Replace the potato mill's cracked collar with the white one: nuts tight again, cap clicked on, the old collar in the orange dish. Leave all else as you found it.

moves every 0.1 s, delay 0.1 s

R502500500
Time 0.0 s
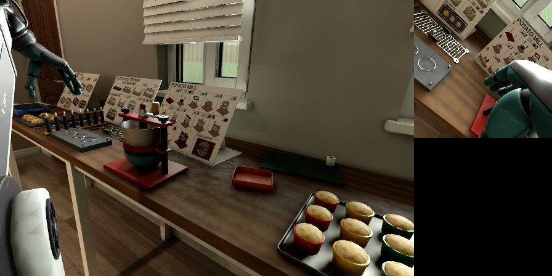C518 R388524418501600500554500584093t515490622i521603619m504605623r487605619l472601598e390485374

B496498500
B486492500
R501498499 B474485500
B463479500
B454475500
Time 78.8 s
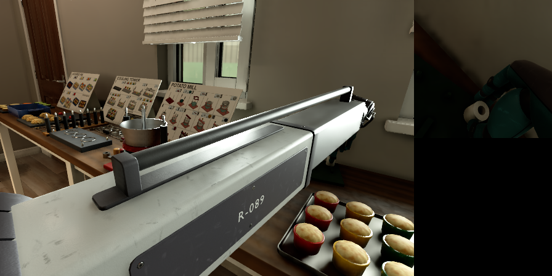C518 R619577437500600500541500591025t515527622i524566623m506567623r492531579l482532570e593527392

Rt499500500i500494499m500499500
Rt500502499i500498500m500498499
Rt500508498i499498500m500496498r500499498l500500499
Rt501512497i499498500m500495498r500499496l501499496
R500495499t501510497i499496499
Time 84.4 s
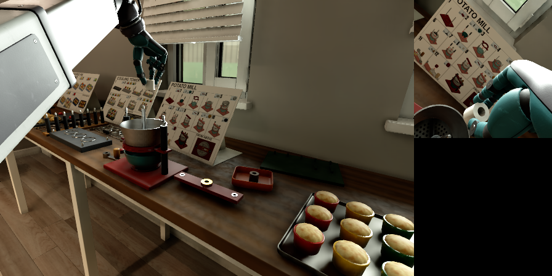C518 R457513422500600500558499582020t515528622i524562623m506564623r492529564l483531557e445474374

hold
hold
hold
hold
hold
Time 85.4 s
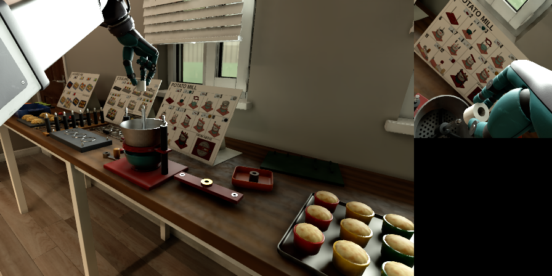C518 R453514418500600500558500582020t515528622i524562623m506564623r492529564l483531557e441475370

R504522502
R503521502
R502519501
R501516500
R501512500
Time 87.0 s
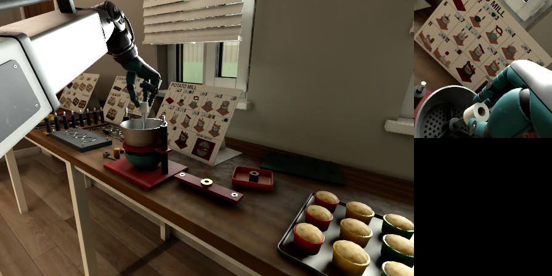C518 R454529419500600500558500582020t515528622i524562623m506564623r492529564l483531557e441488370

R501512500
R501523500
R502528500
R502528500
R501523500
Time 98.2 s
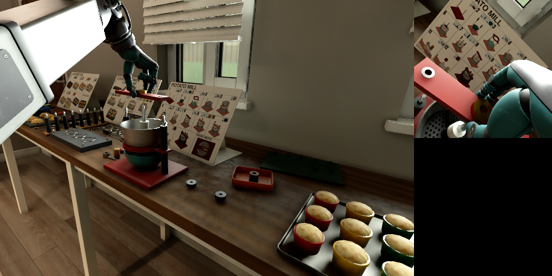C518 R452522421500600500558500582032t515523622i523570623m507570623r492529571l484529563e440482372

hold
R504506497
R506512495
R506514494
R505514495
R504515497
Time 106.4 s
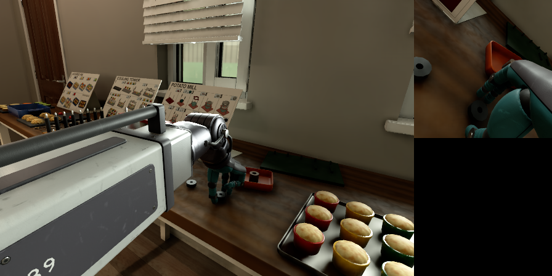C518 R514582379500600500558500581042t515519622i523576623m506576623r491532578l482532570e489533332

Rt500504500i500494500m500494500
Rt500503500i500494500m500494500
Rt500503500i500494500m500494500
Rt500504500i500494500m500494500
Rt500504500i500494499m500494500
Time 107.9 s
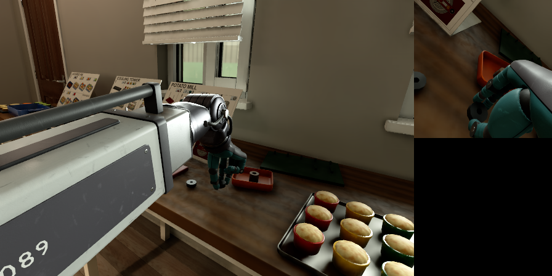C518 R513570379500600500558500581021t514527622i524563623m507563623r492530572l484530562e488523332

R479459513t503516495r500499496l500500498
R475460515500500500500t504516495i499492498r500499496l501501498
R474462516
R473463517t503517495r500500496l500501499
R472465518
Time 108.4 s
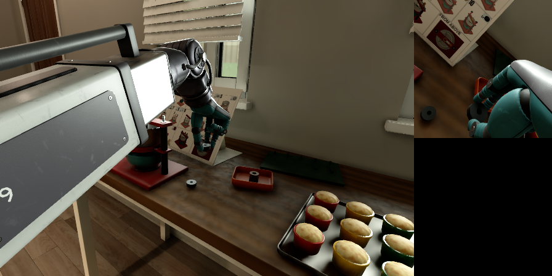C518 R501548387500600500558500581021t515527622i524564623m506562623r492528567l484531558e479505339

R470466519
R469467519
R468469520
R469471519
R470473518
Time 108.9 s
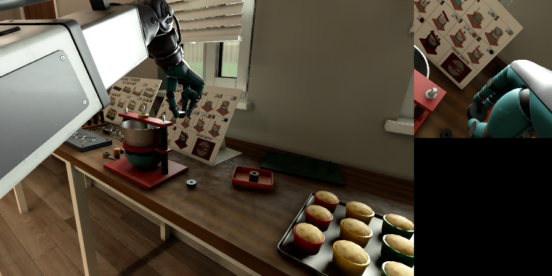C518 R484529397501600500559500581021t516527622i524564623m506562623r492529565l483531557e466489350

R475481516
R483495512
R491503506
hold
hold
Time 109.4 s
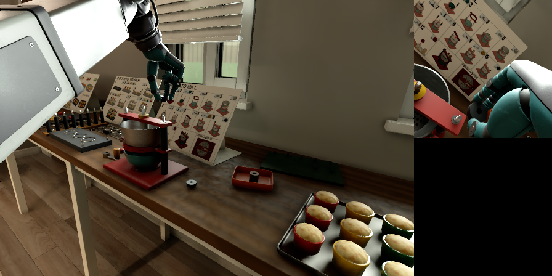C518 R472522405500600500558500581021t516527622i524564623m506562623r492529565l483531557e456482357

hold
R502507501
R501514502
R501517502
R502516502
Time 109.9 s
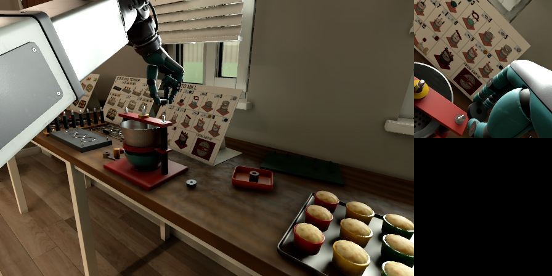C518 R472525405500600500558500581021t516527622i524564623m506562623r492529565l483531557e456485357

R502513501
R502510500t501516495i498490498m500494498r500500498
R502507500
R503504501
R501502501
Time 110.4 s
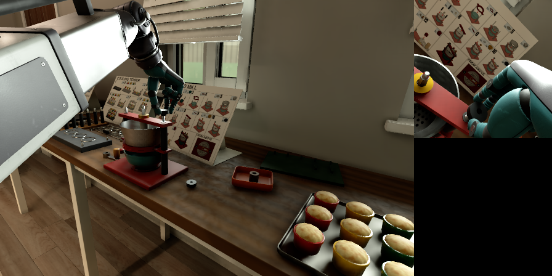C518 R472532406500600500558500581021t515527622i524564623m506563623r492529565l483531557e456491357

R500501501
R500501500
R500501498
R502501498
R504501499
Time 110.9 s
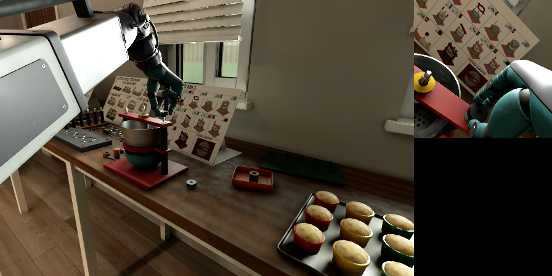C518 R472533406500600500558500581021t514527622i524563623m506563623r492529564l483531557e456492357

R503502499
R501503500
hold
hold
hold
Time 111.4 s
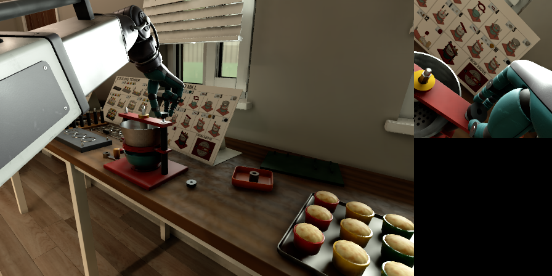C518 R472534406500600500558500581021t514527622i524563623m506562623r492529564l483531557e456492357

R501503500t504516495
R501506500
R501505500
hold
hold
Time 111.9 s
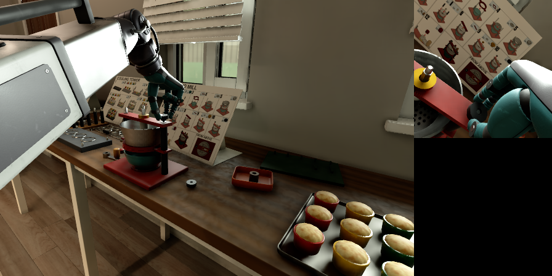C518 R472535406500600500558500581022t515526622i524564623m506563623r492529564l483531556e456494357

Rt501508498i499495499m500497499r500500499
Rt500499500i500499500m500499500r500500499l500500499
Ri500501500m500501500r499500500l500500499
Rt500499500r499500500l500500501
Ri500501500m500501500r500500501l500500501
Rt500499500i500501500m500501500r501500500
Rt500495500i500505500m500506500r501500500
Rt500492500i499512499m500513499r500500504l500500506
Rt500490500i500513499m500515499r499502509l500500509
Ri500509499m500510500l500501510
Rt500497500m500504500r499501506l500501505
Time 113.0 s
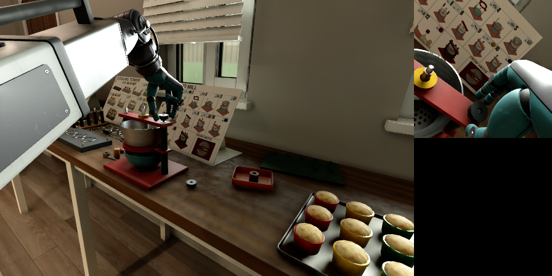C518 R472536405500600500558500581042t515518622i523576623m506576622r492529569l482531561e456494357

Rr500501503l500501504
R493500500t500501500r500501503
R477500500
R480500497l500501502
R503500491l500500503
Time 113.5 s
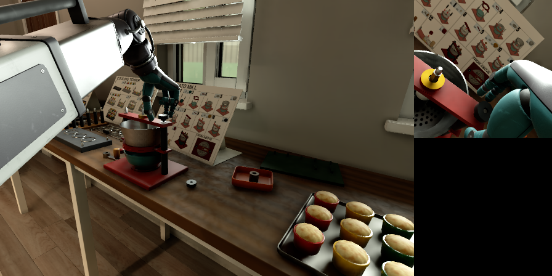C518 R467536406500600500558500581049t515515622i524579623m506579623r492531577l482532568e452494357

R521500485l500500502
R526500479m499496500
R515501476i500499500m499495500
R499501474m500498500
R485500482i499491501
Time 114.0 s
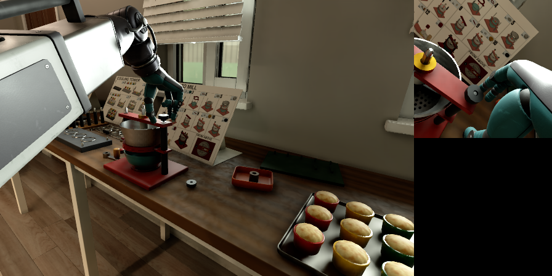C518 R473536397500600501558499581052t515516622i524586622m506579623r492531578l482532570e456495349

R477500499i500488501m500501500
R474500515i501490500
R474501522i503497500
R486501524i501502500
R504501526i501504500m501507501
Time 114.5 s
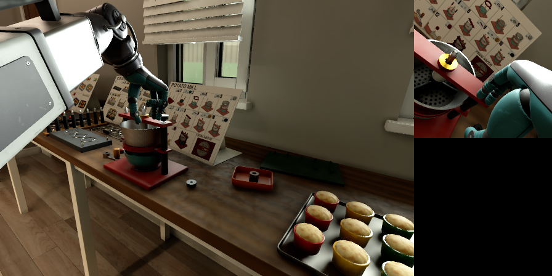C518 R462535398501600500559499581043t515516622i523574623m505573622r492531578l482532570e447495349

R519501518m501506501
R527501501i500503500m500508501
R528500487m500505501
R526500479
R515501476m499497500
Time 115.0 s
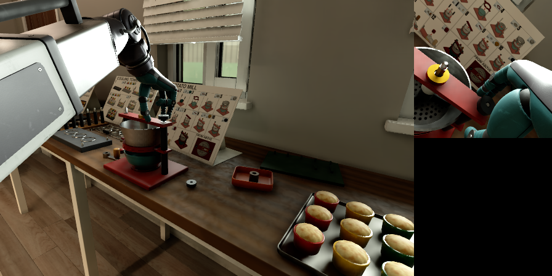C518 R469536402500600500558500581051t515516622i524580623m507584623r492531578l482532570e454494354

R500501473i499493500m499496500
R486500482i499490500
R477500500i500488500
R474500515i501492500
R475500521i502500500
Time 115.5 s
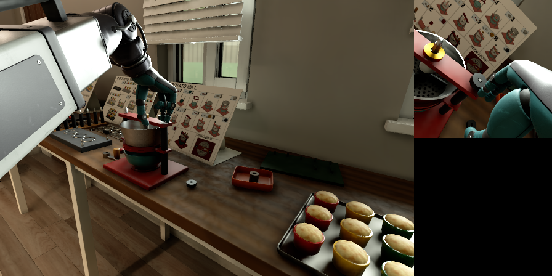C518 R467536393500600501559499581047t515516622i522575623m506580623r492531578l482532570e452495345

R486501524i501503500
R504502527i501504500m502508501
R519501518
R527500501m501508501
R527500486m500504500
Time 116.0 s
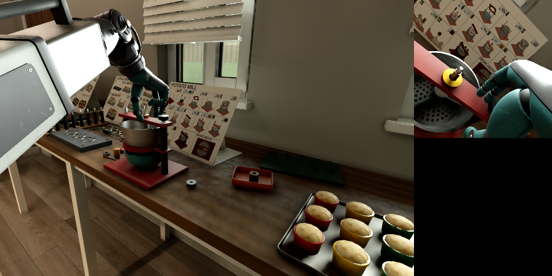C518 R464536405500600500558500581048t515516622i524578623m507579623r492531578l482532570e449495356

R526500479
R515500476m499497499
R499500474m499497500
R485500482i498491500m499497500
R476500499i500489500
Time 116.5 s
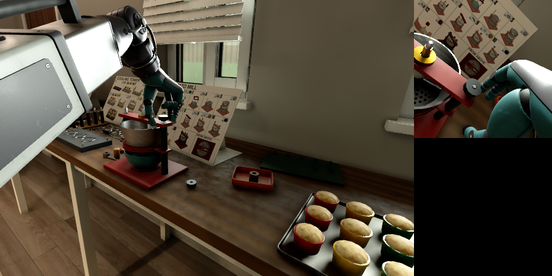C518 R472536395500600500559500581053t515516622i523587622m507581623r492531578l482532570e456495346

R473501514i501491500m500499500
R474501522i502498501
R486501524i501502501
R504501527i501504500m502507501
R519501518m501507501
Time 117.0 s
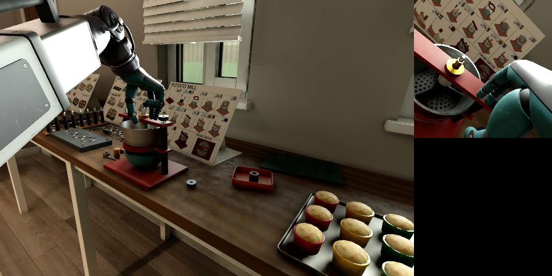C518 R460536400501600500559499581044t515516622i523575623m506575622r492531578l482532570e446495352

R527501501m500508501
R527500486m500504501
R525500479
R518500482m499497500
R510500490i499493500m499497499
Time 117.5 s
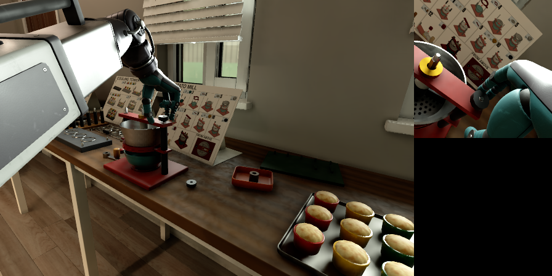C518 R471537400500600500558500581053t515516622i525585623m507583623r492531578l482532570e456495351

Rm499497499
Ri500495501m500498500
Ri500495500
R497500494i500495500
R491499483
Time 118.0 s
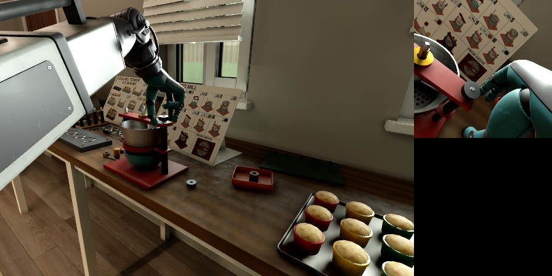C518 R474537397500600500558500581049t515516622i524580623m506580623r492531578l482532570e457495349

R483499485
R476499500i500494500
R474500514
R475500521i502500500
R485500524i501503500
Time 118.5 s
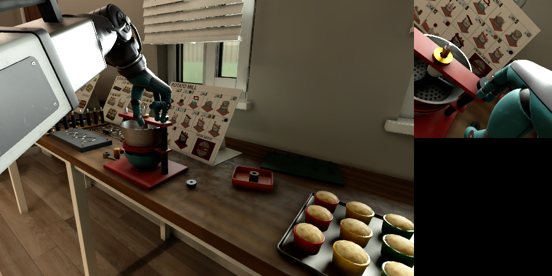C518 R464536395501600500559500581044t515516622i523575623m505576622r492531578l482532570e449495347

R503501527i500504500m501507501
R518501518
R527500501i500502500
R528500486
R526500479m499498500
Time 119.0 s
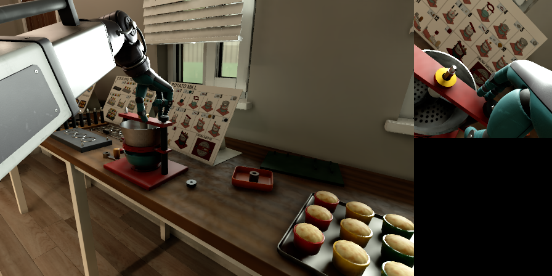C518 R466537404500600500558500581049t515516622i523579623m507582623r492531578l482532570e451495356

R515500475m499496499
R499500471i498494500m500498500
R484500481i499492500m500499500
R476500500i500491500
R473500515i501494500
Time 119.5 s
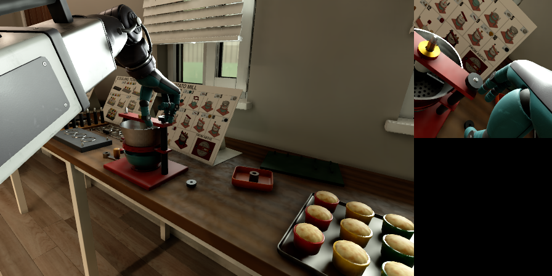C518 R470537393500600501559499581050t515516622i522581623m506579623r492531578l482532570e454496344

R473500522i502500500
R484500525i501502500
R503501527i500503500m501505501
R519501518
R527500500
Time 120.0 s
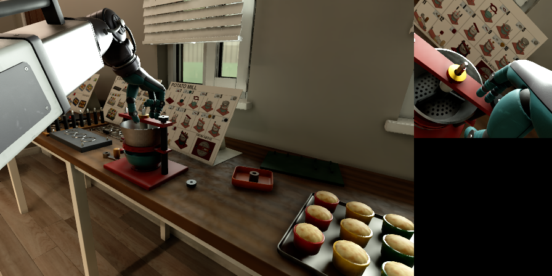C518 R461537404501600500559500581047t515516622i524577623m506578623r492531578l482532570e447495355

R525499494500496500500
R519499501500488500500
R511500507500475500500m499497499
R505500505500461500500
R502500501501453500500
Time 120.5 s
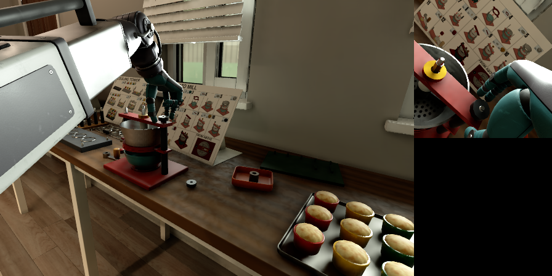C518 R471537405500600499541501591048t515516622i523578623m506580623r492531578l482532570e460495355

R502499500501450500500
R502499500501449501500
R502499500500448501500
R502499500500459501500
R501500500500480501500
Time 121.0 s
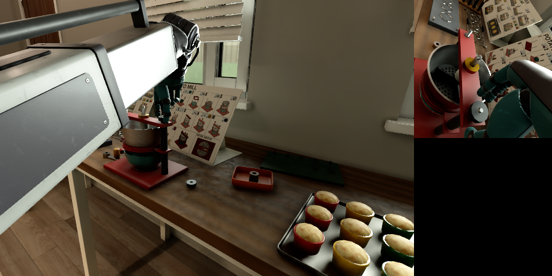C518 R472537405501600500452501588048t515516622i523578623m506578622r492531578l482532570e480494360

hold
R501500499
hold
Rt500503500i500497500m500497500
Rt500504500i500495500m500496500
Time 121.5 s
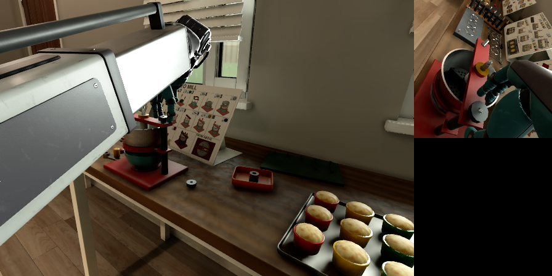C518 R472537405500600500438500578048t515516622i523578623m506578622r492531578l482532570e484494363

hold
Rt500503500i500496500m500496500
Ri500497500m500496500
Rt500503500i500497500
Rt500504500i500497500m500496500
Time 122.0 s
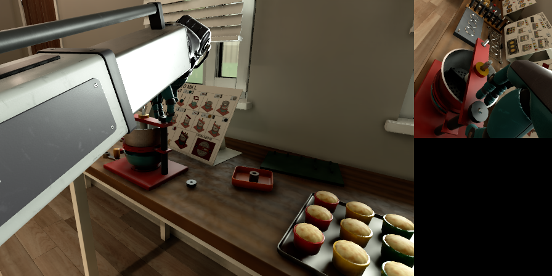C518 R472537405500600500438500578038t515520622i523572623m506573622r492531578l482532570e484494363

Rt500504500i500497500
Rt500504500i500497500m500496500
Rt500504500i500497500m500496500
Rt500504500i500497500
Rt500504500i500497500m500496500
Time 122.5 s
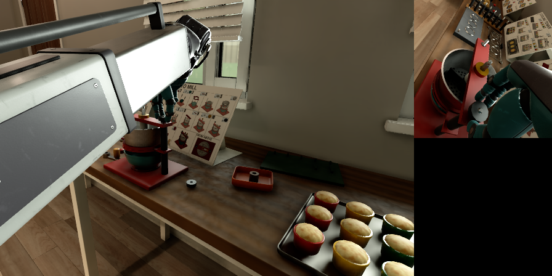C518 R472537405500600500438500578027t515525622i523568623m506567622r492531578l482532570e484494363

Rt500504500i500497500m500501500
Rt500499500
Rt500507498m500497499r500500499
Rt501514496i499495499m500492498r500499496l501499497
Rt501511497i500496499m500494499l502499496
Rt501512496i499495498m500494498r500499496
R501500500500511500500t501513496i499494499r500499496l502500496
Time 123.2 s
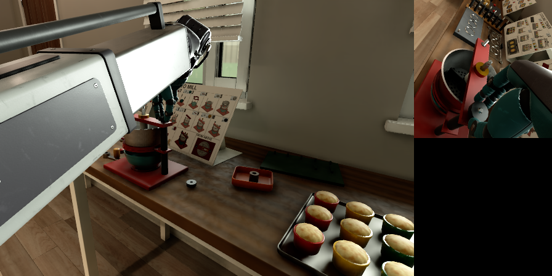C518 R472537405500600500438500578022t515528622i524566623m506566623r492531575l483531567e484494363

R501500500500532500500t501514496m500493498r500499496l501499496
R501500500500546500500r500499496l501499496
R501500500500550501500t503515495i499493498m500491497r500499496l501499496
R501500500500551500500t504516495i499492498m499489496r500499496
R502501500500552500500t506518494i499491498m499488496r500499496l500500498
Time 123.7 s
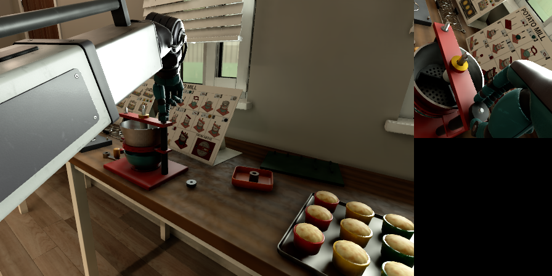C518 R471537405499600499501501600022t512529622i524565623m507567623r492529570l484530561e472495355

R502501500500551500500t507519494r500499496l500501498
R502500500500551499500m500489496r500500496
R501500500499552499500t509518494l500501499
R500500501499552500500
R501500501499540500500t512518494i497490497r500500497l500500499
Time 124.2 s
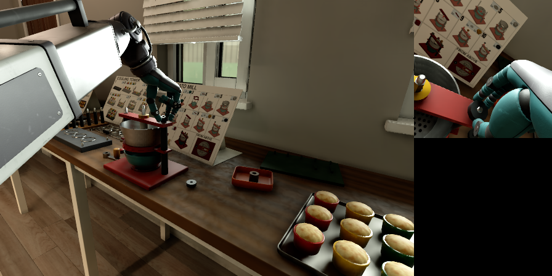C518 R472537405499600500582500557019t509530621i525564623m506565623r492529566l483531557e452495360

R501500501499520499500t514518494
R501500500499506499500t516519493
hold
hold
Rt509509498i499495499m499495498
R501501501t500499500i500499500m500499500r500500501
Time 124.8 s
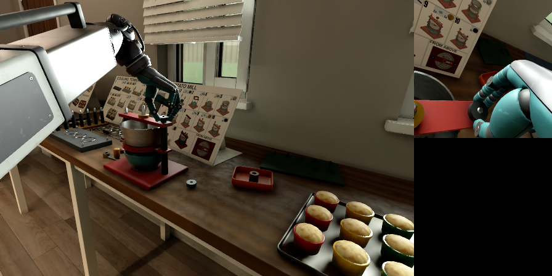C518 R472537405500600500594500534019t508531621i524564622m507565623r492528564l483531556e446494368

Ri500501500m500501500r500500501
R501500500t501499500r500500499
Rt502499500i500501500m500501500r500500499
Ri500501500m500501500
Rt502495500i500505500m500505500r500500501l500500501
Rt505490500i499511500m500509499r499501505l500500505
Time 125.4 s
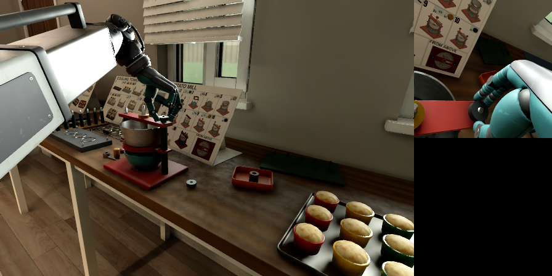C518 R472537405500600500594500533024t507528621i525566623m507568623r492528564l483531556e446494368

Rt506491501m500507500r499501506l500499507
Rt505495501i499505500r499503507l500501507
R501497500t503499501i500499500r500502507l500501505
R501486500t502501500i500499500r500501506
R502476498500499500500i500499500r500500505l500501502
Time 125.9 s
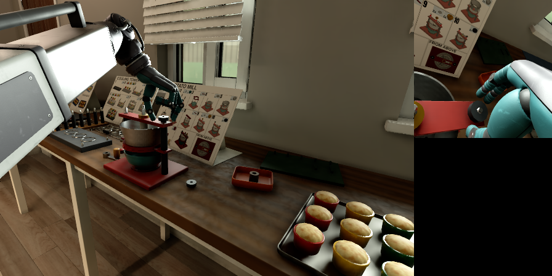C518 R472535405500600500594500533041t514519622i524575623m507576623r492531574l482531564e446494368

R507477490500493500500l500501506
R512485483500487500500r500501501
R515497478500483500500
R517507477500482500500
R519518480500481500500
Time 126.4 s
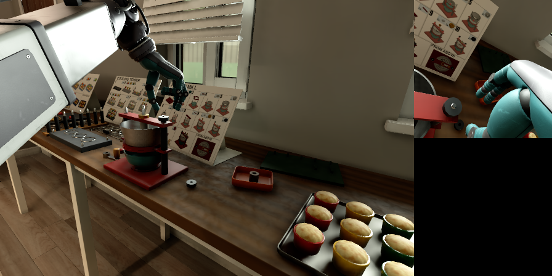C518 R476528398501600500586500552040t515520622i524575623m507576623r492532578l482532570e451487359

R520527485500482500500
R521538491500483500500
R522545498500485500500
R522549503501488501500
R520549506501490501500
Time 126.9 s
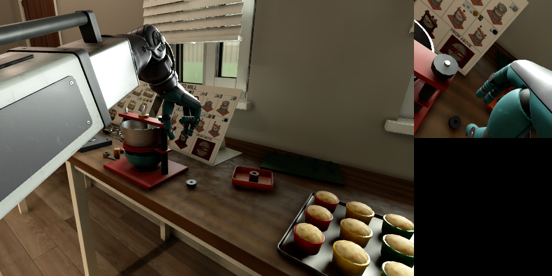C518 R486547392500600499565500576040t515520622i524575623m507576623r492532578l482532570e464502345

R518548506500491500500
R515545505500492500500
R510537503
R505526502501498500500
R502513501
